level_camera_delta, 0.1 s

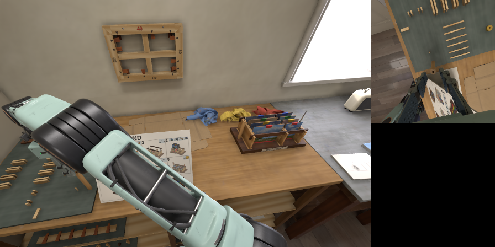R -452 554 358, 0 100 0, -14 0 99, 38. Base. Camera 746, 0 67 75, 100 0 0

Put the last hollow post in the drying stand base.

R500507500500500500500 B500500500
